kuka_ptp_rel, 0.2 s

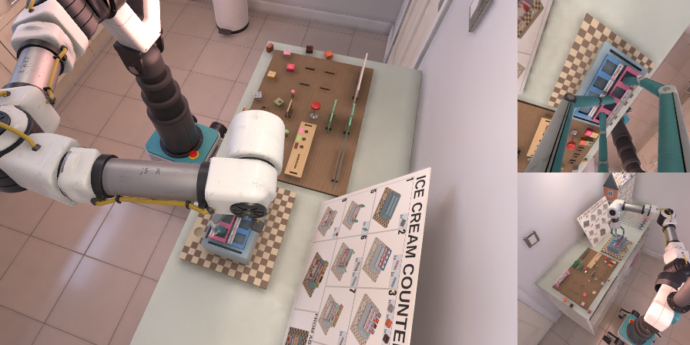R joints 111 62 -106 80 -82 99 13, 534 -404 948, -16 -4 -99, -98 -7 16, 65, tips 0 17 189, 44 23 199, -44 23 199. Torso joints 296. Base. Camera 695 -618 1615, -22 43 -88, 92 39 -4

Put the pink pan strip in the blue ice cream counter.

PTP_REL {A1 -0.22, A2 -0.17, A3 0.10, A4 -0.26, A5 0.50, A6 0.11, A7 -0.11}
GRIP(50.5)
